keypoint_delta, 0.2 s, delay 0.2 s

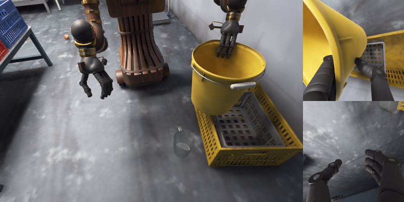R -242 430 441, 6 88 -47, 96 -18 -21, 59, tips 0 -39 145, 23 38 146, 0 38 147, -23 38 147. L 332 413 667, -15 87 -46, 27 49 83, 0, tips 0 11 145, 23 -8 147, 0 -6 147, -23 -9 147. Camera 915, -3 74 67, 100 5 0

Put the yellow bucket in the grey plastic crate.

R500499500496502501504500499t500500500i500500500m500500500r500500500 L565496503528500494538495485t500479489i500513494m500511495r500513494
